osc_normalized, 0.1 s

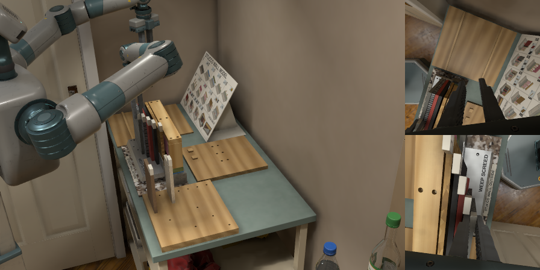R 560 160 231, 0 0 -100, -94 35 0, 11. L 753 366 373, 0 0 -100, 99 16 0, 26. Base. Camera -294 -1380 1146, 52 69 -51, 78 -62 -4

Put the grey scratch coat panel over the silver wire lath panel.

[0.000, 0.000, 0.000, 0.000, 0.000, 0.000, 0.65, 0.000, 0.000, 0.000, 0.000, 0.000, 0.000, 0.59, 0.000, 0.000, 0.000]
